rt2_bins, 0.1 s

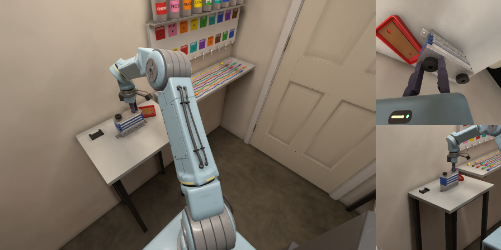R 643 -133 120, 1 0 -100, -73 68 0, 28. Base. Camera -1 128 635, 52 -50 -69, -70 -72 0

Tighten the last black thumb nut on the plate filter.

0 130 129 128 129 128 87 255 128 128 128
